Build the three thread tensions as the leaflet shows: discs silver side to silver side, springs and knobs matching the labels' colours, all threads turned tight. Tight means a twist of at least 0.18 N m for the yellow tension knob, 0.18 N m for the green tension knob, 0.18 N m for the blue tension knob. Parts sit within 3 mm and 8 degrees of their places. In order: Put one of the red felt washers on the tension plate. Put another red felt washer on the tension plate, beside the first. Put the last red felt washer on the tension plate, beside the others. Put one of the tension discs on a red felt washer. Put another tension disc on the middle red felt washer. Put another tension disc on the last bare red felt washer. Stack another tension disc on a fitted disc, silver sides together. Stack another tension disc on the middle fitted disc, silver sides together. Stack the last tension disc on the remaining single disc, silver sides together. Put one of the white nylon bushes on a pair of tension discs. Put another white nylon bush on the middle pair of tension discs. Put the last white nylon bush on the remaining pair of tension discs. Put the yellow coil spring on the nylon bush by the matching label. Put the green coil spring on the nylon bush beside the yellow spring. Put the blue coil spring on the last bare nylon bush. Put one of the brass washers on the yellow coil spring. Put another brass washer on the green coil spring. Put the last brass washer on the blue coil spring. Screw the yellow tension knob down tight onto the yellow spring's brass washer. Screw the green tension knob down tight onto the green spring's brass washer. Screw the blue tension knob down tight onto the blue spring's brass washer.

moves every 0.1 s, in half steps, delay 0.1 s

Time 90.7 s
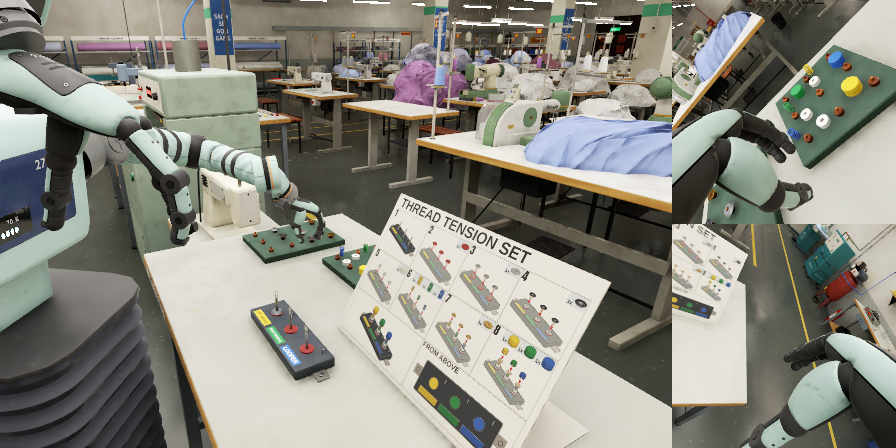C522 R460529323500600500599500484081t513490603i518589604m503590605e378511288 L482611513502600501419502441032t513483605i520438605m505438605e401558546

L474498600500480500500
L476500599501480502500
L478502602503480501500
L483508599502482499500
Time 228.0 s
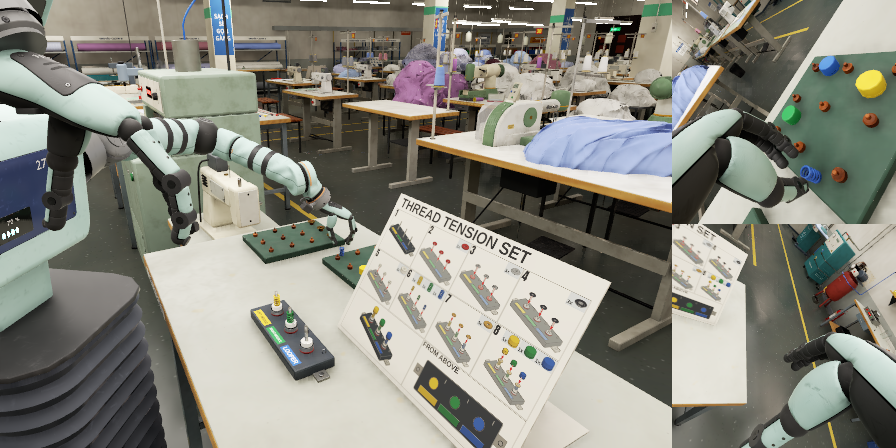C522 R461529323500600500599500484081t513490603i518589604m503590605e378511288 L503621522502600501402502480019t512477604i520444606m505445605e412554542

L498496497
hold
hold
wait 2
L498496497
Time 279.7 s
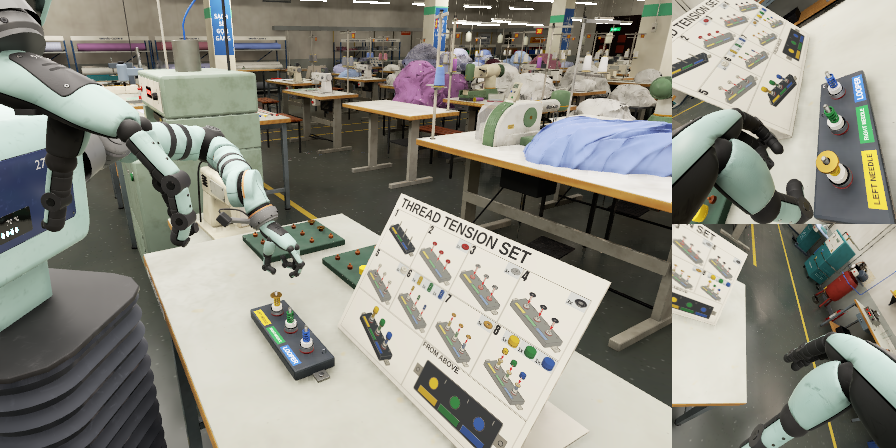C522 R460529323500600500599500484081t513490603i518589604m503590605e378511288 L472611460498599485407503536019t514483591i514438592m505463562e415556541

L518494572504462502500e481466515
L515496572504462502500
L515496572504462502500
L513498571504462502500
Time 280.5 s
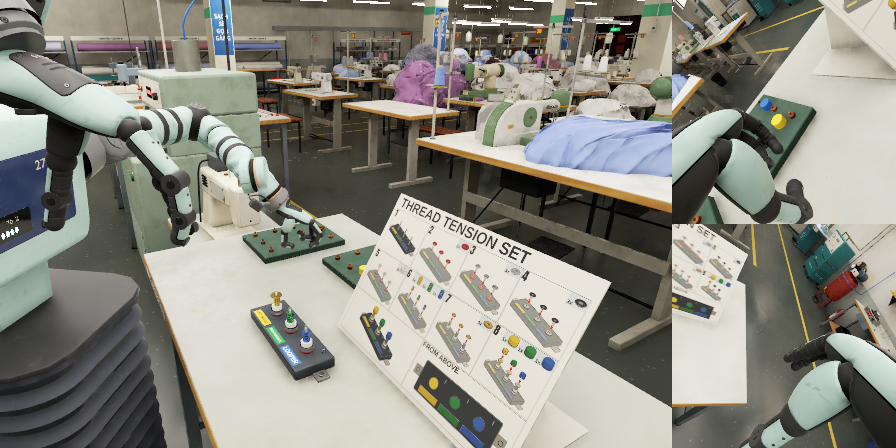C522 R461529323500600500599500484081t513490603i518589604m503590605e378511288 L480611492502599489402500479019t514483591i514438592m505463562e407543545

L508498572504462502500
L506498573504462502500
L506496573506464501500
L506496573506464501500
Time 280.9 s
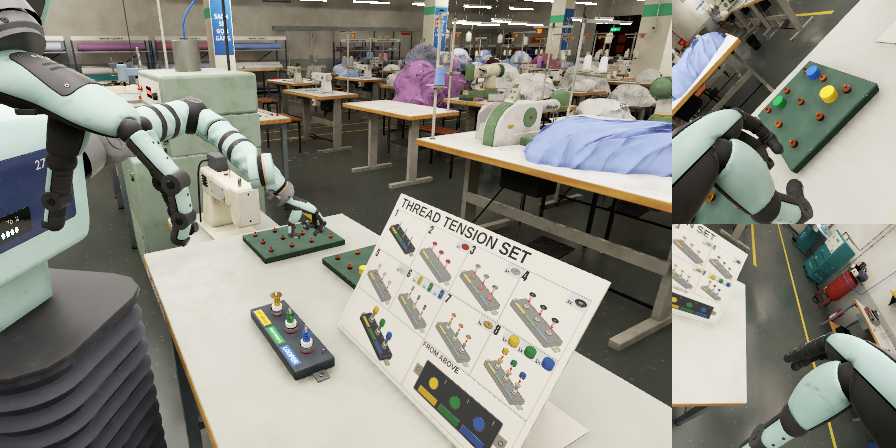C522 R461529323500600500599500484081t513490603i518589604m503590605e378511288 L482611509503600492412499452019t514483591i514438592m505463562e405540546

L506498573504462502500
L505498571504462502500
L504496573504462502500
L504496573506462501500
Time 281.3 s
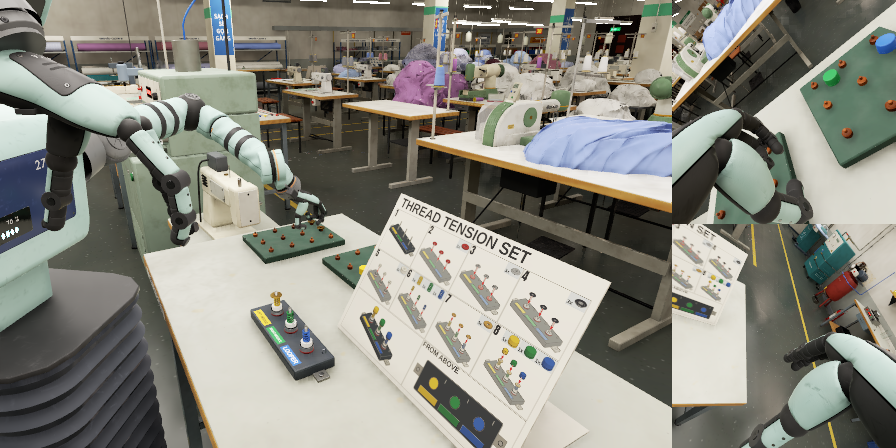C522 R461529323500600500599500484081t513490603i518589604m503590605e378511288 L483611525503600496429499429019t514483591i514438592m505463562e405539546

L505498571506462501500
L506500573504462502500
L506500573504464502500
L507502570504464502500
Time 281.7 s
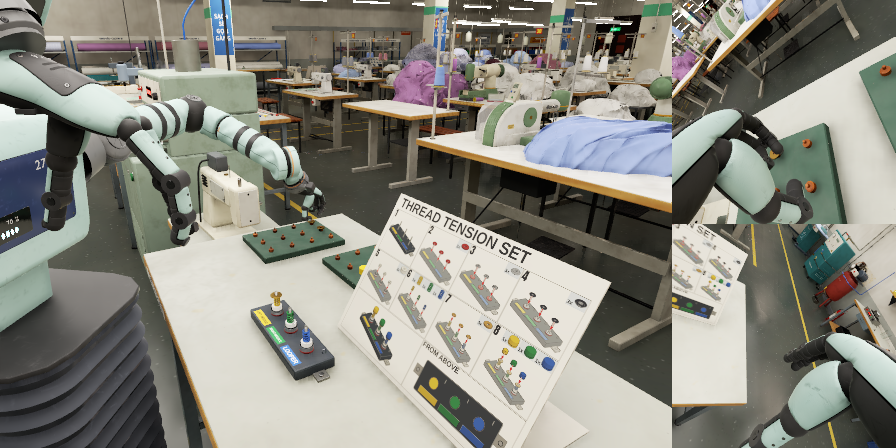C522 R461529323500600500599500484081t513490603i518589604m503590605e378511288 L485611542502600499453500412019t514483591i514438592m505463562e407541545

L507506570506462501500
L509512569506466501500
L509518566503470501500
L506528552503482501500
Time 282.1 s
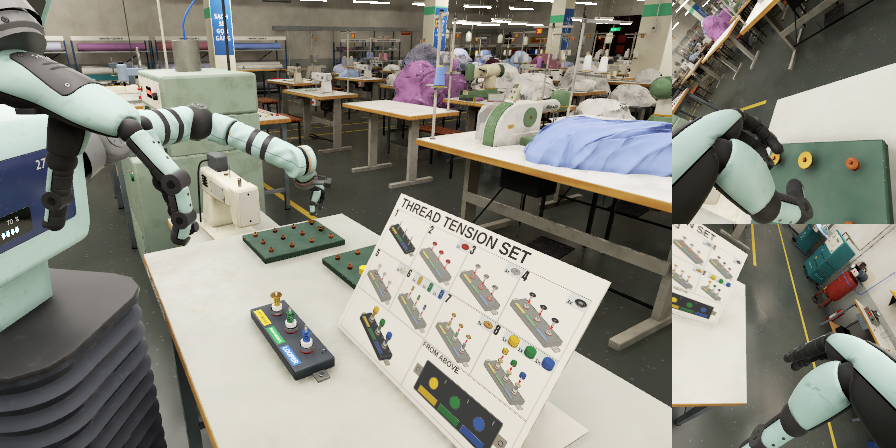C522 R461529323500600500599500484081t513490603i518589604m503590605e378511288 L487614558500600502478502403019t514483591i514438592m505463562e411548543

L502534535
L501530516
L499520503
L499508498
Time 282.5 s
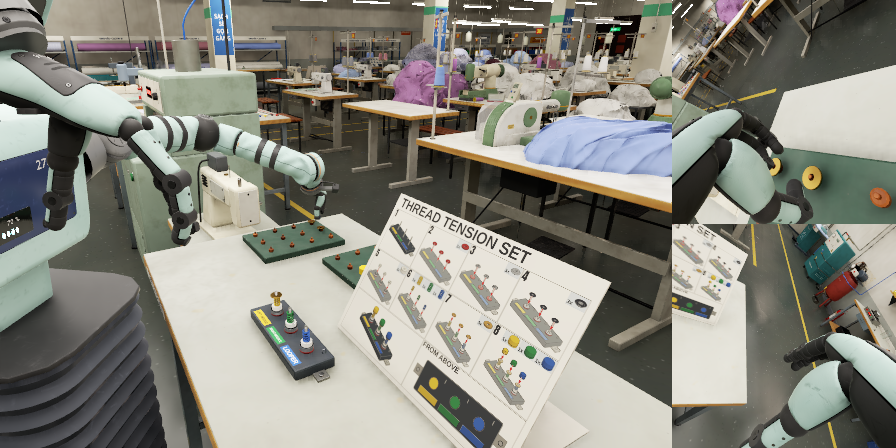C522 R461529323500600500599500484081t513490603i518589604m503590605e378511288 L488621564500600502483502401019t514483591i514438592m505463562e412553542

hold
hold
L497498499
hold
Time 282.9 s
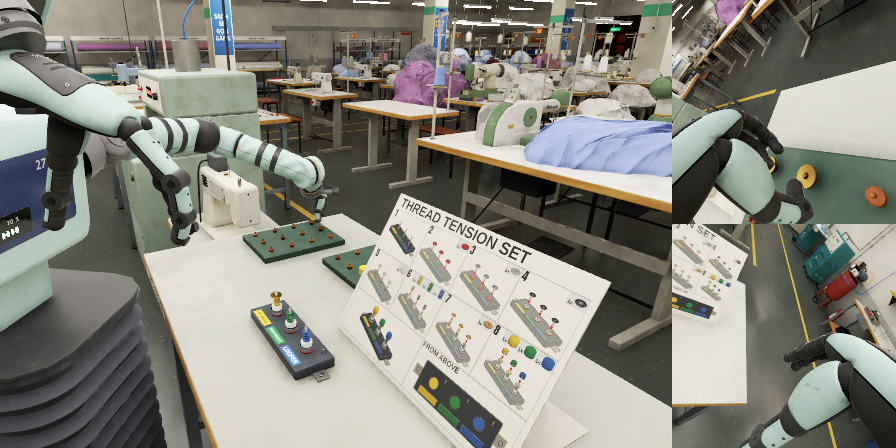C522 R461529323500600500599500484081t513490603i518589604m503590605e378511288 L488622564500600503483503402019t514483591i514438592m505463562e412553542

Lt500500501i500499501m500500501
Lt501504507i500493508m499499510
Lt501514513i501483513m499492527
Lt500523511i504477510m499468539
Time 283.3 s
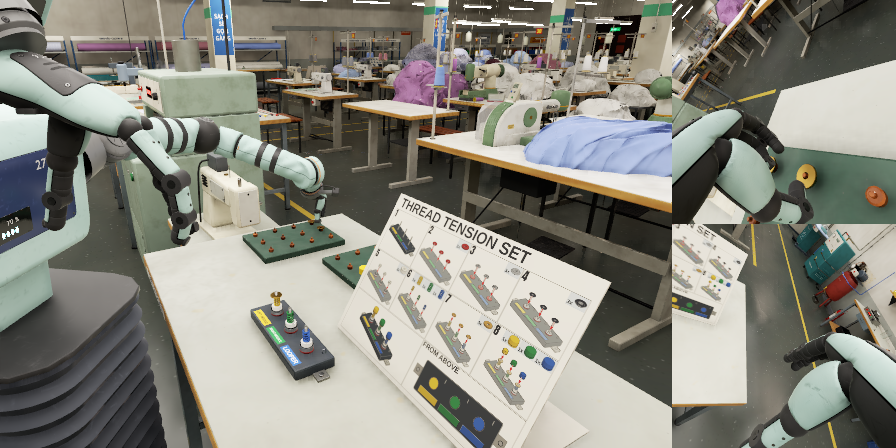C522 R461529323500600500599500484081t513490603i518589604m503590605e378511288 L488622564500600503483503402029t514488598i513430601m504463574e412553542

Lt500522505i506482504m501450531
Lt499514501i504493501m501462515
Lt499506500i503497500m501476502
Lt499503500m501489500
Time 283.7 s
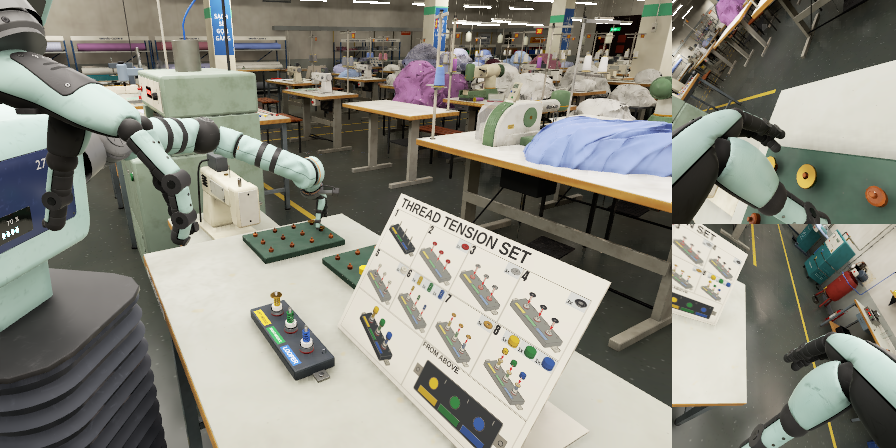C522 R461529323500600500599500484081t513490603i518589604m503590605e378511288 L488622564500600503483503402080t513510604i519412605m505417606e412553542

Lm500494500
Lt500496501i501503501m500505500
Lt500490501i500509500m500511499
Lt500485501i500511500m500511500
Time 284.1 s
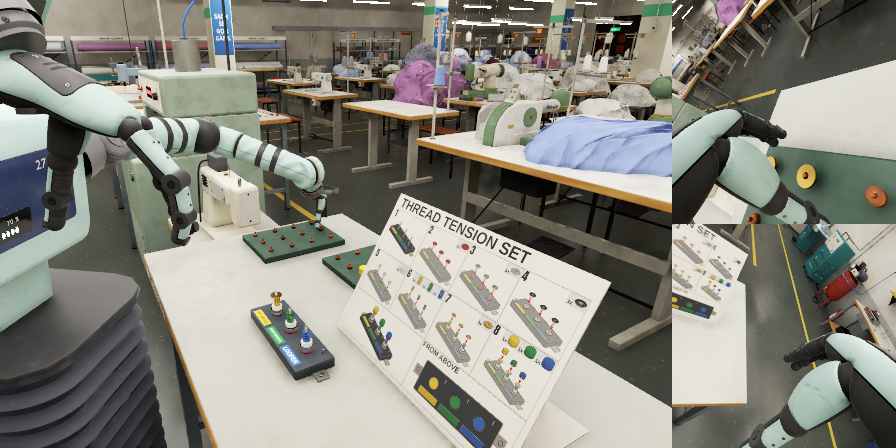C522 R461529323500600500599500484081t513490603i518589604m503590605e378511288 L488622564500600503483503402076t513506604i520417606m505417605e412553542

Lt499487500i500509499m500512500
Lt499489500i500509500m500512500
Lt500488500i500512500m500512500
Lt500494500i500512500m500507500
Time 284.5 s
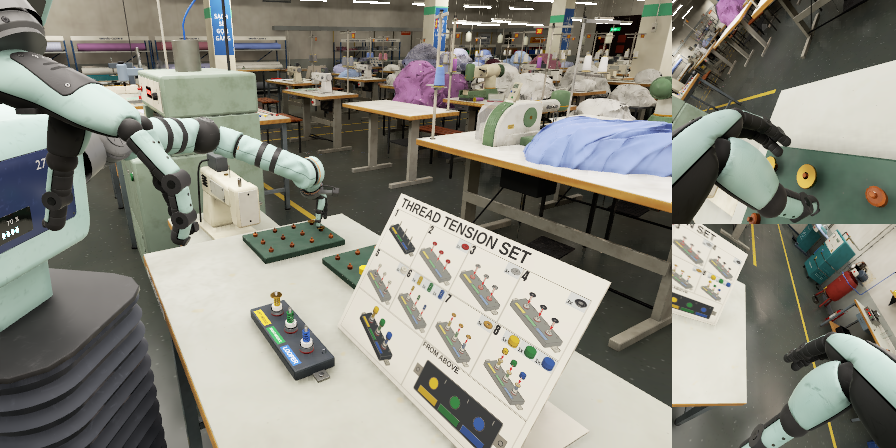C522 R461529323500600500599500484081t513490603i518589604m503590605e378511288 L488622564500600503483503402046t512490605i520430606m505432605e412553542

Lt500496500i500504500m500505500
Lt500497500i500503500m500504500
Lt500497500
Li500503500
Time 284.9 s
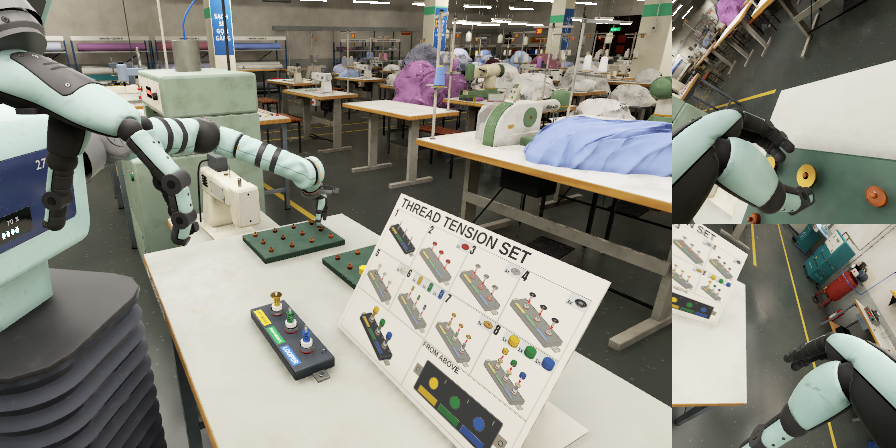C522 R461529323500600500599500484081t513490603i518589604m503590605e378511288 L488622564500600503483503402034t513485605i520438605m505438605e412553542

Lt500500499i500501500
Lt500499500
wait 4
L499494498
hold
hold
L496510498
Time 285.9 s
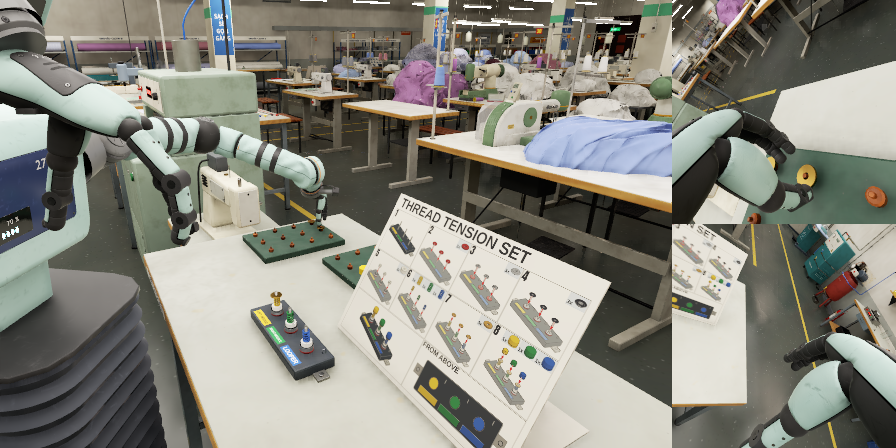C522 R461529323500600500599500484081t513490603i518589604m503590605e378511288 L488622564500600503483503402033t513484605i520438605m505438605e413553542

L496522498
L497520499
L499514498
L497506499
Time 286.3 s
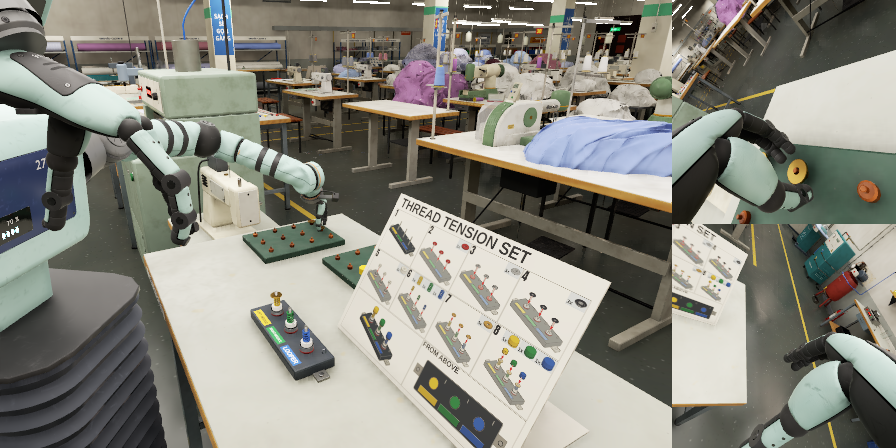C522 R461529323500600500599500484081t513490603i518589604m503590605e378511288 L488626564500600503483503402033t513484605i520438605m505438605e413556541

hold
hold
hold
Lt500495500i500506500m500505500
hold
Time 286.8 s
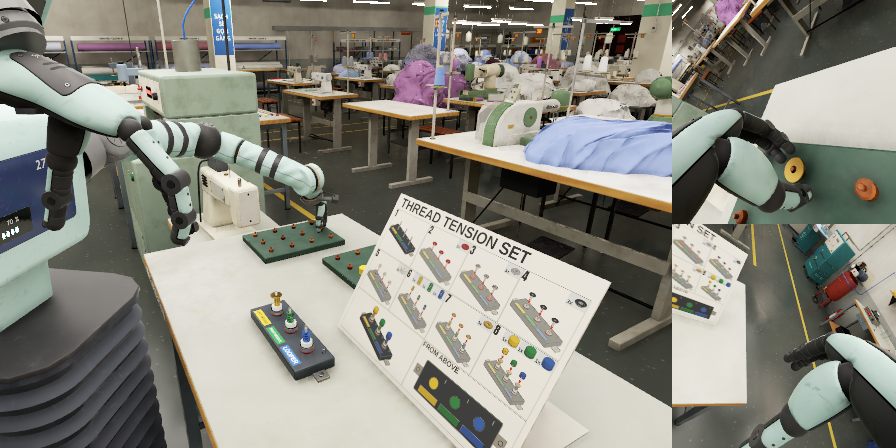C522 R461529323500600500599500484081t513490603i518589604m503590605e378511288 L488627564500600503483503402031t513483605i520439606m505439605e413556541

Lt500495500i500506500m500505500
L499496498t500495500i500506500m500505500
Lt500495500i500506500m500505500
Lt500495500i500506500m500505500
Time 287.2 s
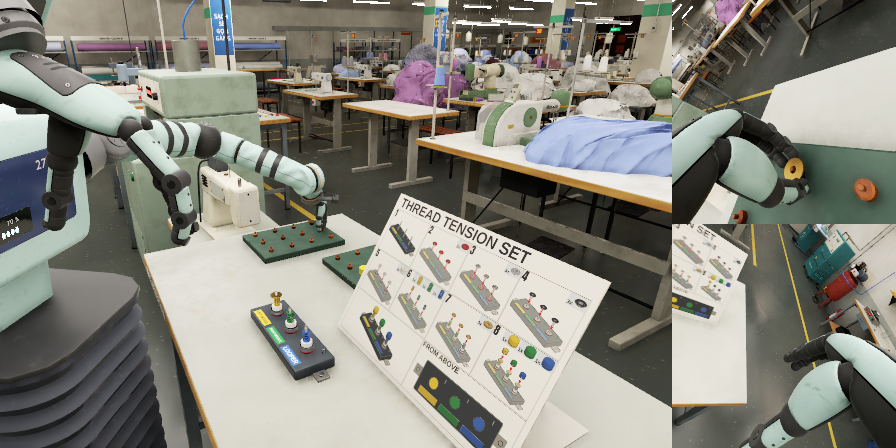C522 R461529323500600500599500484081t513490603i518589604m503590605e378511288 L488627564500600503483503402019t513477605i520447606m505446606e413556541

Lt500499499i500502499m500501499
Lt500494498i500503498m500502498
Lt501492497m500503498
Lt501492498i499503499
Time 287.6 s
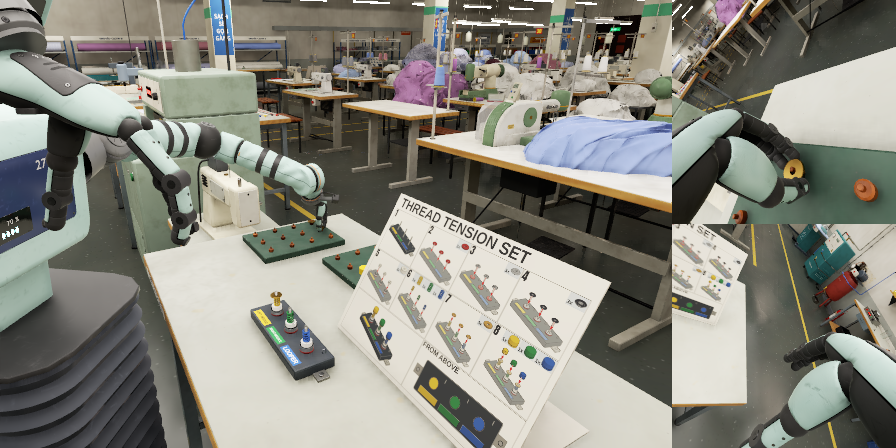C522 R461529323500600500599500484081t513490603i518589604m503590605e378511288 L488627564500600503483503402017t513477604i521448605m505446605e413556541

L497492499
L497484499
L498470497i499504499
L498458494
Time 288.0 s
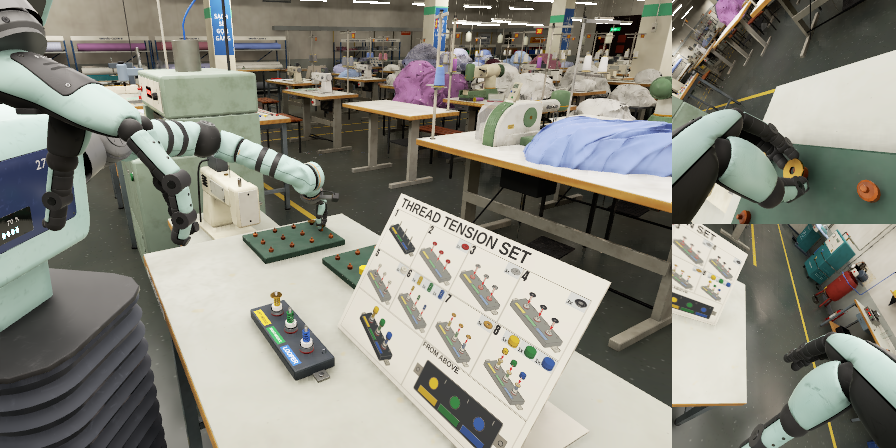C522 R461529323500600500599500484081t513490603i518589604m503590605e378511288 L488624564500600503483503402017t513476604i520448605m505446605e413554542

L495448475499504498500
L492438442499512498500
L490444415500520500500
L489464399500528500500
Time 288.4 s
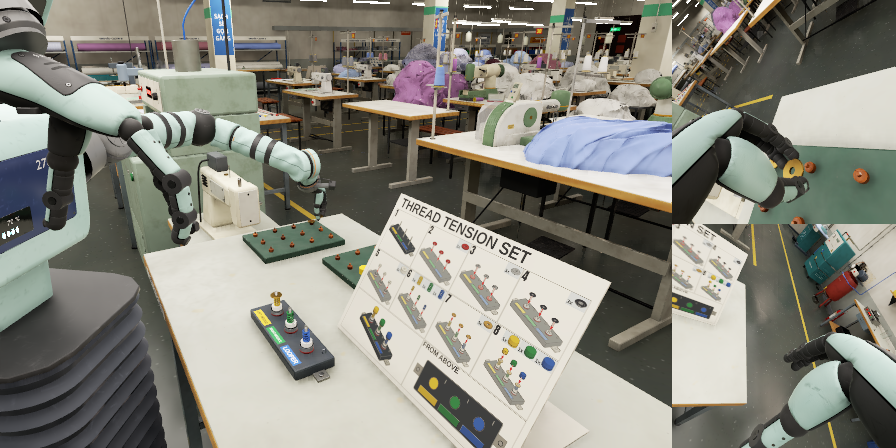C522 R460529323500600500599500484081t513490603i518589604m503590605e378511288 L487613553501600503474503403017t513476604i520448605m505446605e410546544

L489482391498536501500e498486501
L488492387498538501500e508492497
L488498387498538501500e511506495
L488500387498538501500
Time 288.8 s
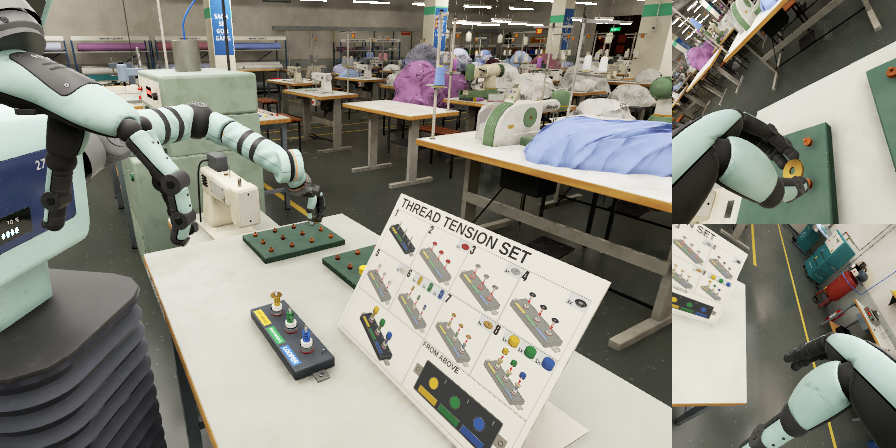C522 R461529323500600500599500484081t513490603i518589604m503590605e379511288 L485611528502600503449503414017t513476604i520448605m505446605e410545544

L488496387498536501500
L488498387498536501500
L489498389498538501500
L489498389498538501500
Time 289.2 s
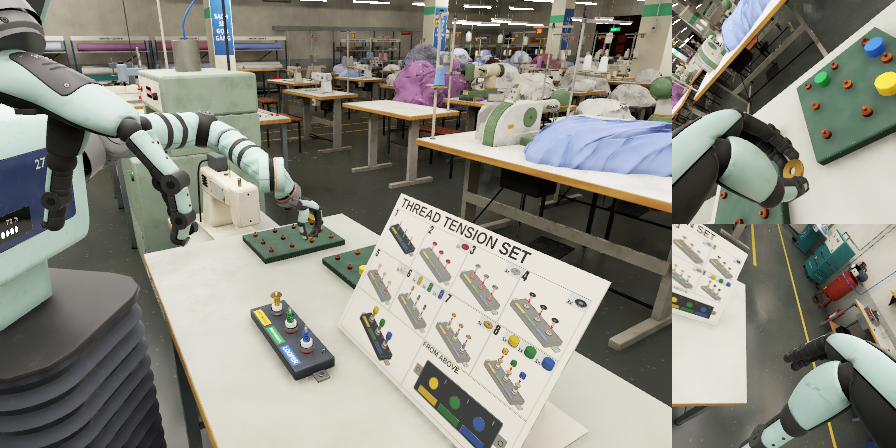C522 R460529323500600500599500484081t513490603i518589604m503590605e378511288 L482611504502600502427503432017t513476604i520448605m505446605e415551541

L489496389500538500500
L488498390499536498500
L488498390497536499500
L488498390498538501500
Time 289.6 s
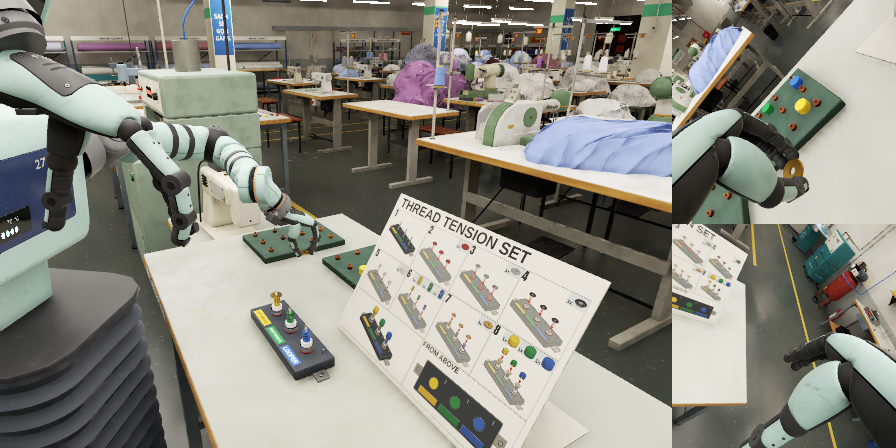C522 R461529323500600500599500484081t513490603i518589604m503590605e378511288 L480611479503600502411503455017t513476604i520448605m505446605e423561534

L488496390500538500500
L488496390500536500500
L488498390498534501500
L488500390497530499500
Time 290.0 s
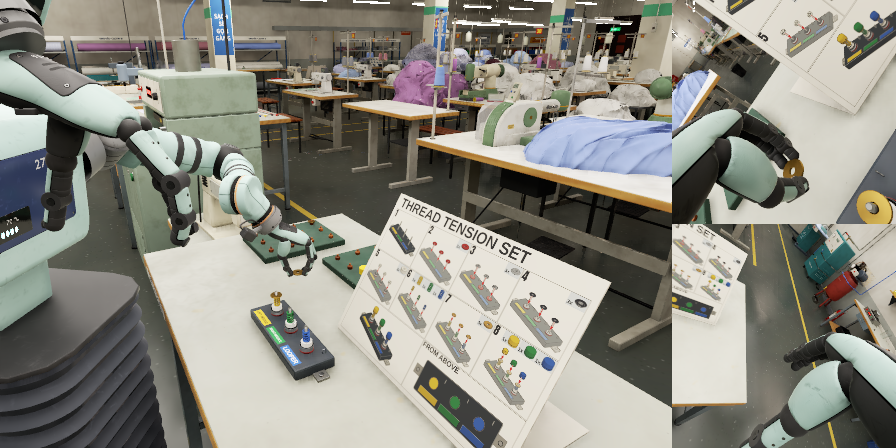C522 R461529323500600500599500484081t513490603i518589604m503590605e378511288 L478611455502600501402503481017t513476604i520448605m505446605e433570522

L488500401497520499500
L490502422t499494499e535520435
L493504444
L495508467
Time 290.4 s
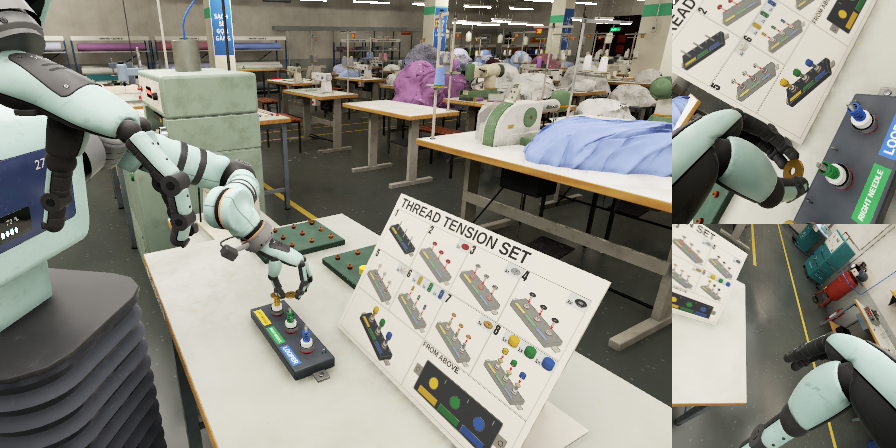C522 R461529323500600500599500484081t513490603i518589604m503590605e378511288 L477612436502600501401503489017t512477604i520448605m505446605e441575508

L495508486
hold
L498498501500502500500t501493498i500503499
hold
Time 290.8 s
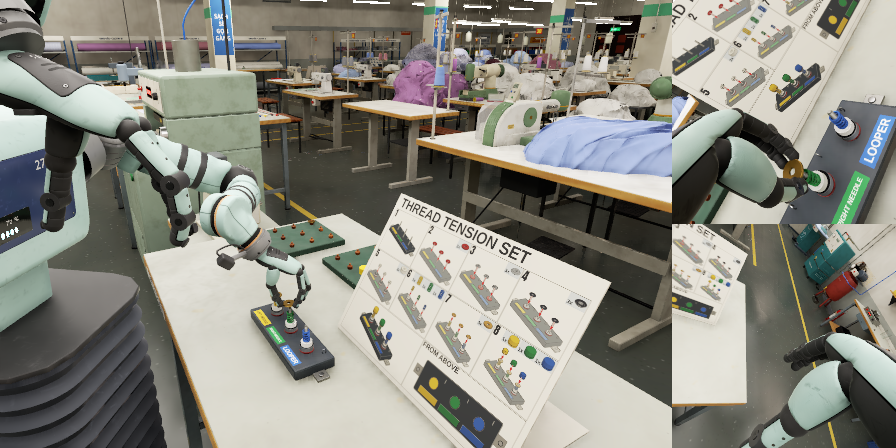C522 R460529323500600500599500484081t513490603i518589604m503590605e378511288 L476613434503600500401503490017t512477604i520448605m505446605e441576506

hold
L499502503
L501506502
L501508502
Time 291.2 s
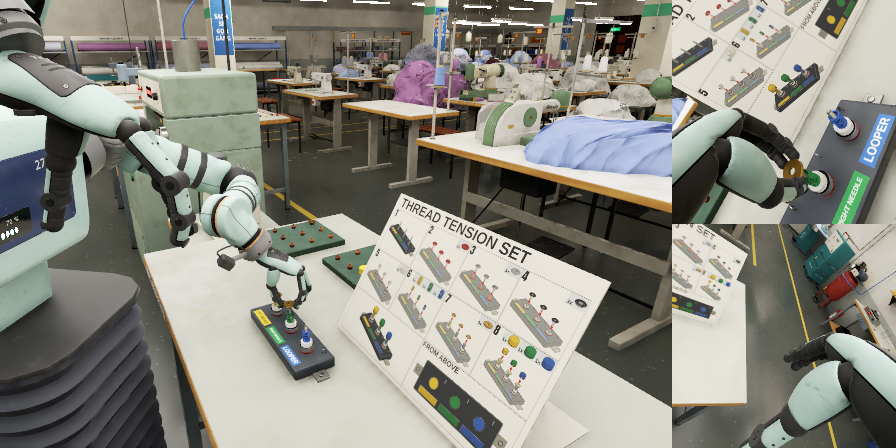C522 R460529323500600500599500484081t513490603i518589604m503590605e378511288 L477614434502600501401502490016t512476604i520448605m505446605e441577506

L498506501
hold
L498498501
L498498501t502493499
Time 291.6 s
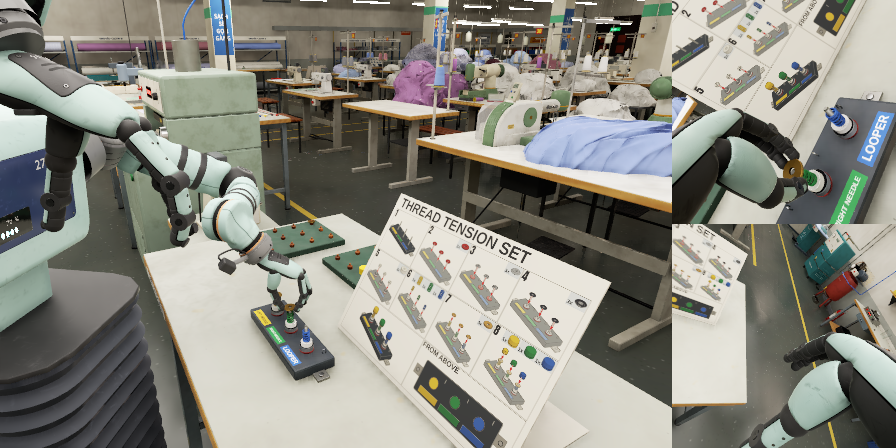C522 R460529323500600500599500484081t513490603i518589604m503590605e378511288 L477616434502600500401502490016t512476604i520448605m505446605e440577506

hold
hold
hold
hold
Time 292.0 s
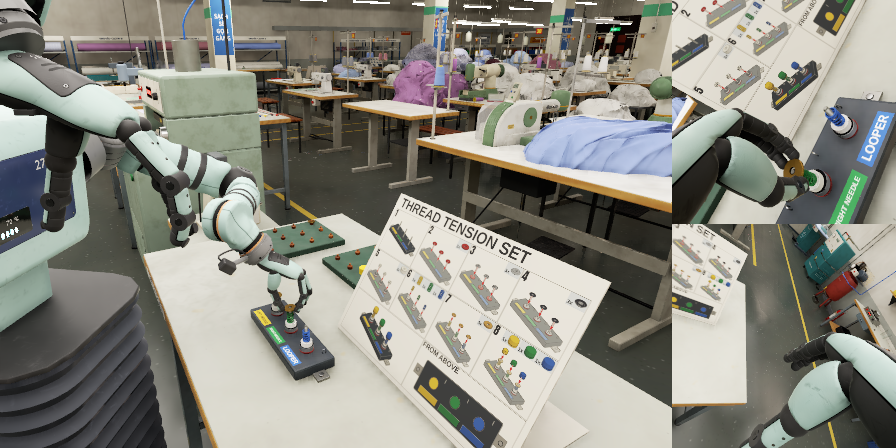C522 R460529323500600500599500484081t513490603i518589604m503590605e378511288 L477616434502600500401503490017t513476605i520448605m505446605e440577506

L499498503
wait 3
L497502502
L497508502
L497506502
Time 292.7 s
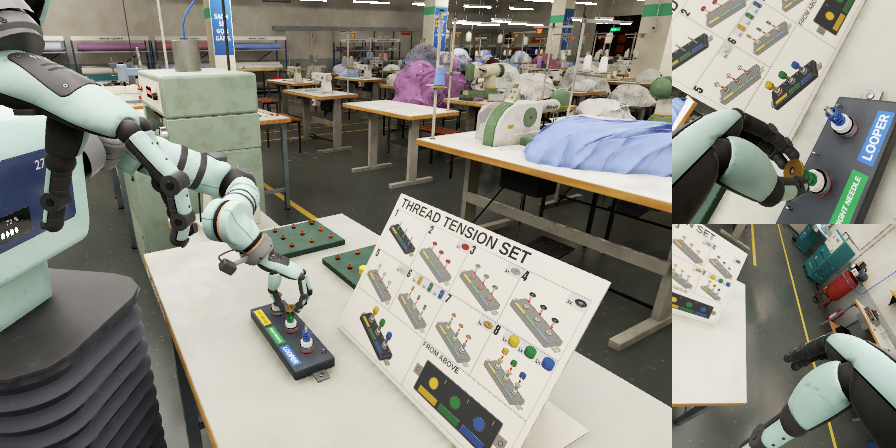C522 R460529323500600500599500484081t513490603i518589604m503590605e378511288 L477617435503600501401503490017t513476605i520448605m505446605e440578506

hold
hold
Lt500495499i499502500
L498496501500502500500t500498500i500501500m500501500
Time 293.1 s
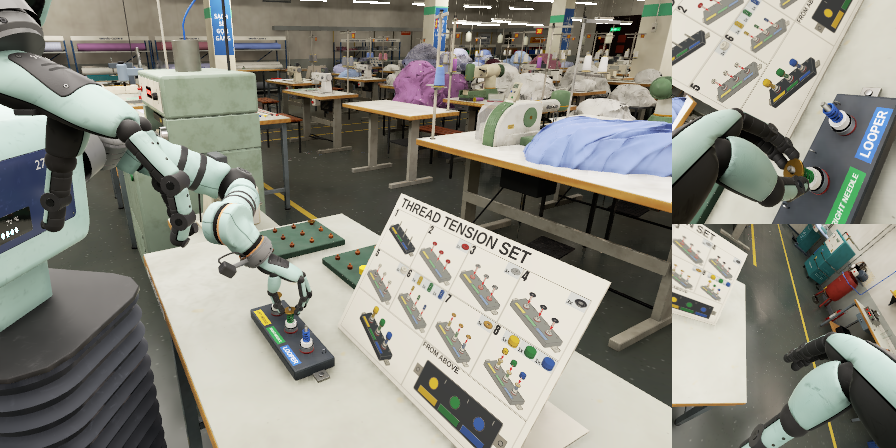C522 R460529323500600500599500484081t513490603i518589604m503590605e378511288 L477617435503600500401503490017t513476605i520448605m505446605e440578506

Lt500501500i500499500m500499500
L498496501500502500500t500501500m500498500
L498494501t500502500i500498500m500498500
L498490504t500502500i500497500m500497500
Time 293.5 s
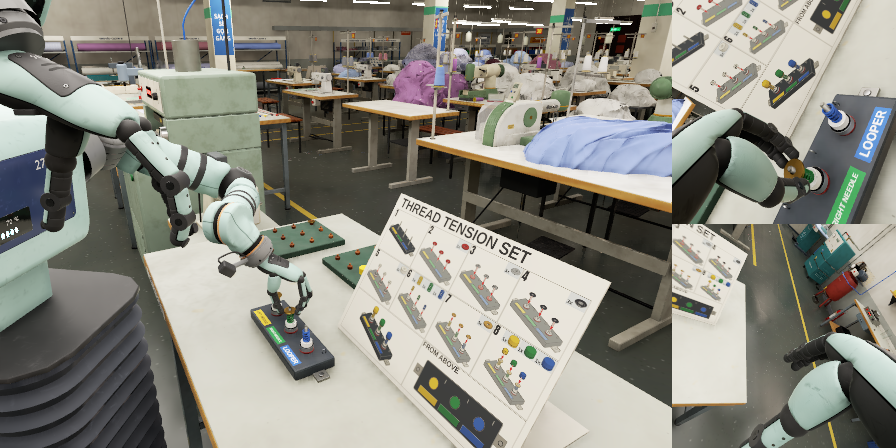C522 R460529323500600500599500484081t513490603i518589604m503590605e378511288 L477617435502600501400502492020t513478605i520446605m505444605e440577507

L498480508t500505500i500493500m500495500
L501472519t500504500
L504474548499498498500m500497500
L507478578499492498500
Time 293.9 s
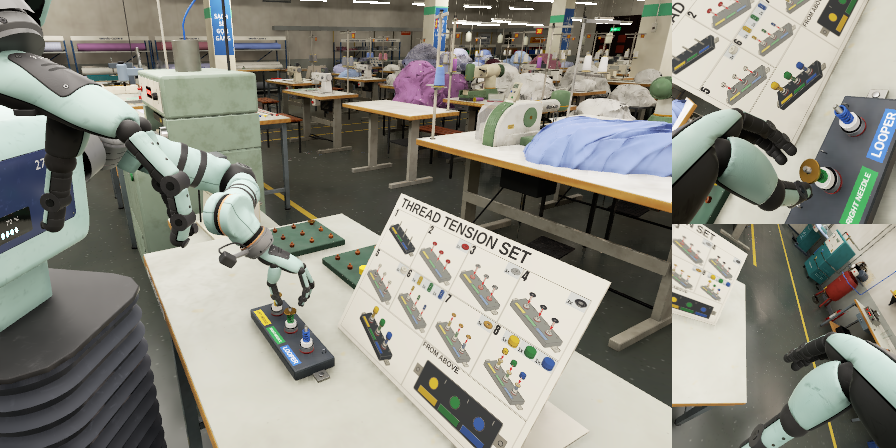C522 R461529322500600500599500484081t513490603i518589604m503590605e378511288 L477612440503600500400503491030t513482605i520440605m505440605e439574512

L510486595500480500500
L510492603501468502500
L508496604500464500500
L508498601500462500500e466464550
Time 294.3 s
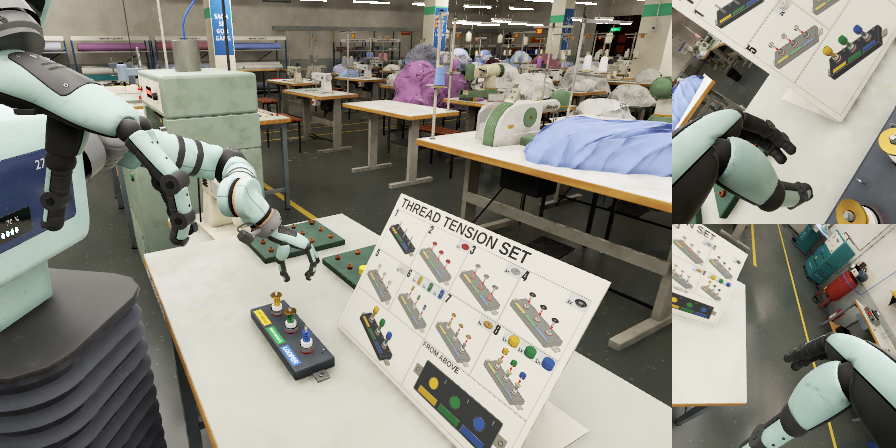C522 R460529323500600500599500484081t513490603i518589604m503590605e378511288 L479611462503600500404503471031t513483605i520439605m505439605e430568526

L508498604500462500500
L506496605503462501500
L505496603503462501500
L504498601500462500500
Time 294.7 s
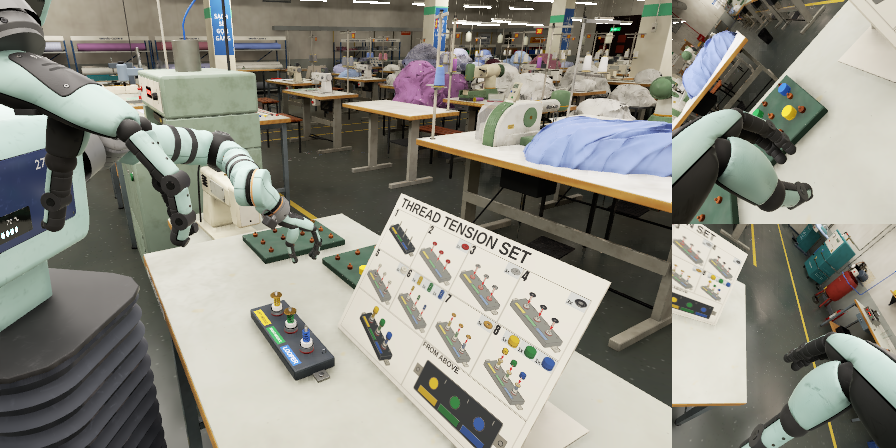C522 R460529323500600500599500484081t513490603i518589604m503590605e378511288 L481611484502600501417502445031t513483605i520439605m505439605e422559535

L504498601500462500500
L502498603502464499500
L502496603502464499500
L501496604503462501500
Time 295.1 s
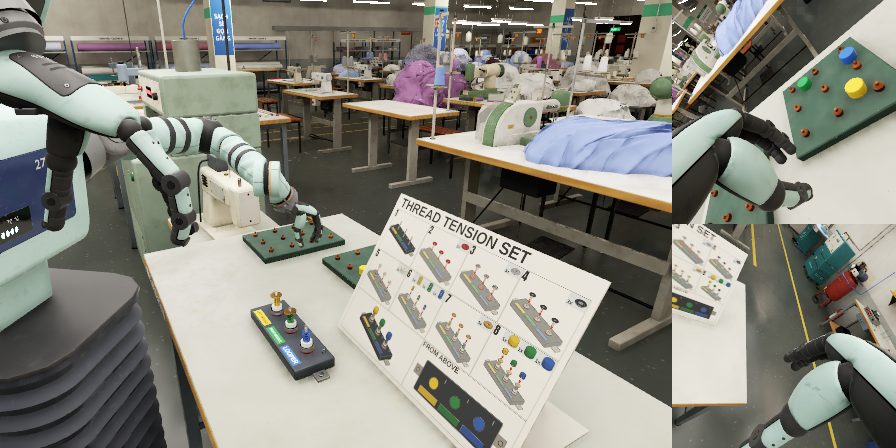C522 R461529323500600500599500484081t513490603i518589604m503590605e378511288 L482611507502600501435502424031t513483605i520439605m505439605e415551541

L500496602501462502500
L500496602500462500500
L500498602502462499500
L497498602502464499500
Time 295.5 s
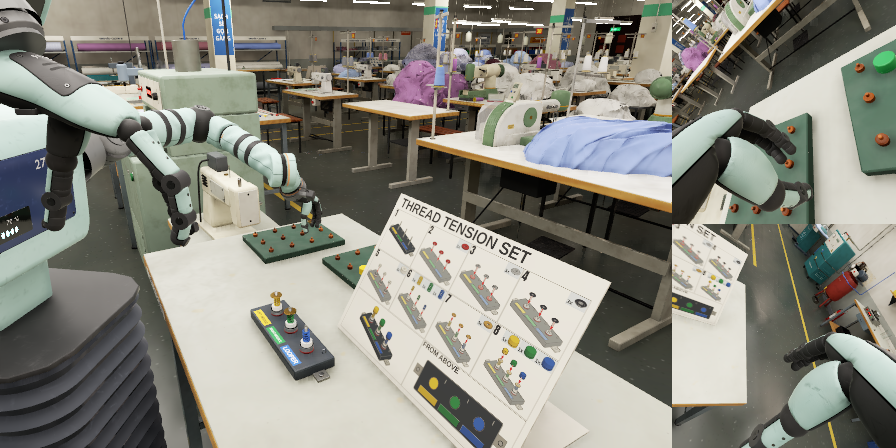C522 R461529323500600500599500484081t513490603i518589604m503590605e378511288 L482611530501600502460502408031t513483605i520439605m505439605e410545544

L497496602502464499500
L495496603502462499500
L494500601501462502500
L494502601501464502500
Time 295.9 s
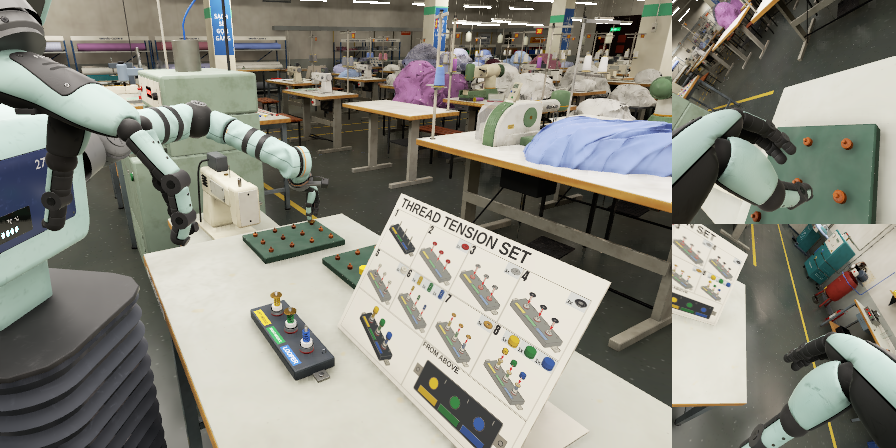C522 R460529323500600500599500484081t513490603i518589604m503590605e378511288 L482611553500600502488502401031t513483605i520439605m505439605e409544544

L493508599502464499500
L492514598502466499500
L492526581503480501500
L495536559
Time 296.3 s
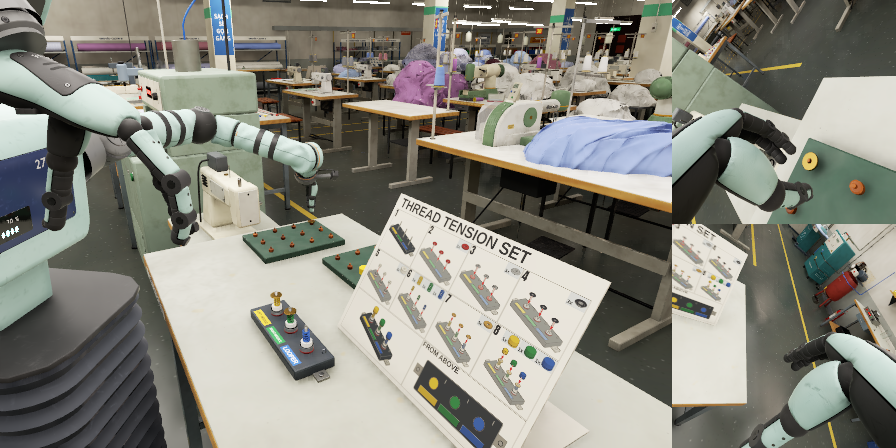C522 R461529323500600500599500484081t513490603i518589604m503590605e378511288 L480615574499600502511502401031t513483605i520439605m505439605e411549543

L497536531
L498528508
L499514498
L498504497
